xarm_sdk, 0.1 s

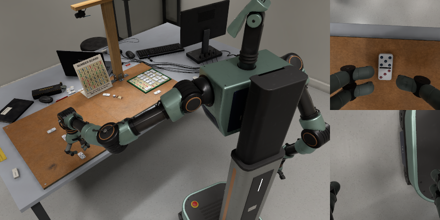R 2 -309 447, 0 0 -100, 9 100 0, 126, tips 0 -75 146, 12 74 147, -12 74 147. L 379 679 789, 0 0 -100, -33 94 0, 27, tips 0 23 129, 12 -21 131, -12 -21 131. Base. Camera -619 608 1793, 71 -29 -64, -40 -92 -3
right.set_servo_cartesian([2.0, -308.8, 447.3, 179.9, 0.1, 175.0])
right.set_gripper_position(850)
right.move_thumb(0.0, -74.9, 145.6)
right.move_index(11.5, 73.6, 146.7)
right.move_middle(-11.5, 73.6, 146.7)
left.set_servo_cartesian([379.0, 679.4, 789.1, -180.0, -0.1, -160.6])
left.set_gripper_position(181)
left.move_thumb(0.0, 22.6, 129.5)
left.move_index(11.5, -21.3, 130.6)
left.move_middle(-11.5, -21.2, 130.8)
base.move(0.0, 0.0, 0.0)

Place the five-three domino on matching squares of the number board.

right.set_servo_cartesian([2.2, -309.0, 447.3, 179.9, 0.0, 175.0])
left.set_servo_cartesian([379.5, 678.0, 778.8, -180.0, -0.1, -160.6])
left.set_gripper_position(184)
left.move_thumb(0.0, 22.5, 129.3)
left.move_index(11.5, -21.3, 130.5)
left.move_middle(-11.5, -21.7, 130.7)
base.move(0.1, -0.1, 0.0)
